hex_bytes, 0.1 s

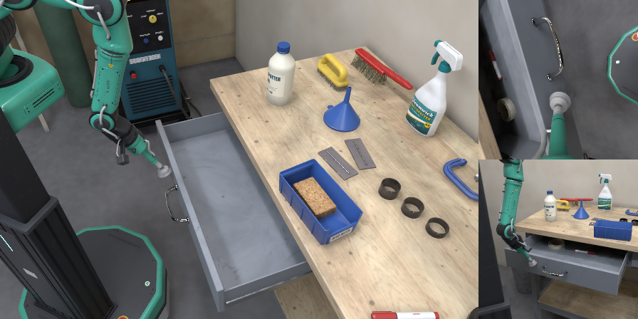R -215 902 804, 49 87 5, -86 49 -13, 40. Camera 967, 0 72 69, 100 -1 0

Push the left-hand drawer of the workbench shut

7E278B84B8827D77F4000
